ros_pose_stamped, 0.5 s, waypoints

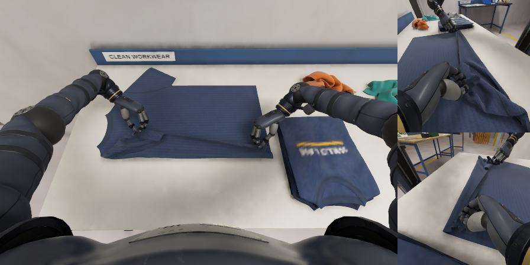R 426 -246 838, -57 0 -82, 0 100 0, 0, tips 15 49 120, 21 59 125, 4 56 124, -12 52 122, -28 54 109. L 493 249 840, -56 -5 -83, -2 100 -4, 2, tips 16 -44 122, 21 -60 124, 4 -61 125, -13 -57 121, -28 -59 109. Base. Head 0 60. Camera 117 0 1470, 50 0 -87, 0 -100 0
right_pose: {position: {x: 0.4265, y: -0.2464, z: 0.8375}, orientation: {x: -0.001, y: -0.955, z: -0.002, w: 0.296}}
right_gripper: {position: 0.0000}
right_thumb: {thumb_x: 0.0150, thumb_y: 0.0491, thumb_z: 0.1203}
right_index: {index_x: 0.0211, index_y: 0.0590, index_z: 0.1255}
right_middle: {middle_x: 0.0036, middle_y: 0.0559, middle_z: 0.1238}
right_ring: {ring_x: -0.0122, ring_y: 0.0521, ring_z: 0.1217}
right_little: {little_x: -0.0276, little_y: 0.0541, little_z: 0.1093}
left_pose: {position: {x: 0.4930, y: 0.2489, z: 0.8401}, orientation: {x: 0.006, y: -0.956, z: 0.022, w: 0.294}}
left_gripper: {position: 0.0019}
left_thumb: {thumb_x: 0.0163, thumb_y: -0.0437, thumb_z: 0.1216}
left_index: {index_x: 0.0208, index_y: -0.0602, index_z: 0.1244}
left_middle: {middle_x: 0.0040, middle_y: -0.0611, middle_z: 0.1245}
left_ring: {ring_x: -0.0130, ring_y: -0.0575, ring_z: 0.1213}
left_little: {little_x: -0.0278, little_y: -0.0589, little_z: 0.1091}
base: {forward: 0.0000, left: 0.0000, turn_left: 0.000}
head: {pan: -0.001, tilt: 1.051}

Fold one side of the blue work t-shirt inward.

right_pose: {position: {x: 0.4292, y: -0.2488, z: 0.8355}, orientation: {x: -0.001, y: -0.955, z: -0.001, w: 0.296}}
right_thumb: {thumb_x: 0.0210, thumb_y: 0.0751, thumb_z: 0.1030}
right_index: {index_x: 0.0197, index_y: 0.0369, index_z: 0.1154}
right_middle: {middle_x: 0.0047, middle_y: 0.0472, middle_z: 0.1196}
right_ring: {ring_x: -0.0122, ring_y: 0.0538, ring_z: 0.1217}
right_little: {little_x: -0.0275, little_y: 0.0541, little_z: 0.1093}
left_pose: {position: {x: 0.5062, y: 0.2495, z: 0.8386}, orientation: {x: 0.006, y: -0.956, z: 0.024, w: 0.291}}
left_gripper: {position: 0.0000}
left_thumb: {thumb_x: 0.0172, thumb_y: -0.0555, thumb_z: 0.1164}
left_index: {index_x: 0.0204, index_y: -0.0512, index_z: 0.1213}
left_middle: {middle_x: 0.0039, middle_y: -0.0573, middle_z: 0.1228}
left_ring: {ring_x: -0.0130, ring_y: -0.0577, ring_z: 0.1221}
left_little: {little_x: -0.0277, little_y: -0.0598, little_z: 0.1091}
